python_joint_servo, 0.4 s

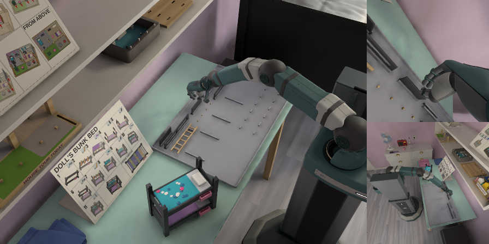R joints 106 79 55 7 -24, -141 -711 82, -25 -1 -97, 5 -100 -1, 8, tips 16 37 122, 23 59 124, 6 61 124. Torso joints 757. Base. Camera 1063 32 1508, -55 -37 -75, -56 83 -1
arm.servo_j([1.847, 1.378, 0.964, 0.118, -0.411])
arm.gripper.move(0.008)
arm.move_thumb(0.016, 0.037, 0.122)
arm.move_index(0.023, 0.059, 0.124)
arm.move_middle(0.006, 0.061, 0.124)
torso.move(0.757)
base.move(0.000, 0.000, 0.000)

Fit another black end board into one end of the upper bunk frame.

arm.servo_j([1.848, 1.398, 0.948, 0.104, -0.413])
arm.gripper.move(0.018)
arm.move_thumb(0.015, 0.030, 0.124)
arm.move_index(0.024, 0.063, 0.125)
arm.move_middle(0.006, 0.064, 0.125)
